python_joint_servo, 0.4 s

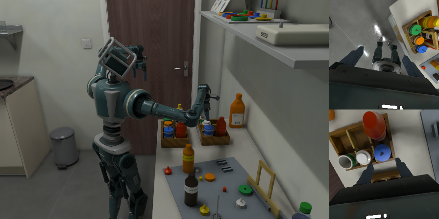R joints 67 61 -53 94 70 -104 70, 496 -397 206, 12 -12 -99, -70 -71 0, 63. L joints 135 36 -96 108 131 -98 74, 334 114 415, 0 0 -100, 0 -100 0, 110. Torso joints 497. Base. Camera -846 -1330 982, 64 65 -41, 71 -71 -1
right.servo_j([1.165, 1.057, -0.923, 1.638, 1.222, -1.810, 1.221])
right.gripper.move(0.063)
left.servo_j([2.360, 0.622, -1.670, 1.888, 2.295, -1.716, 1.288])
left.gripper.move(0.110)
torso.move(0.497)
base.move(0.000, 0.000, 0.000)

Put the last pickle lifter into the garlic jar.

right.servo_j([1.009, 1.408, -0.856, 1.841, 1.352, -1.687, 1.195])
right.gripper.move(0.026)
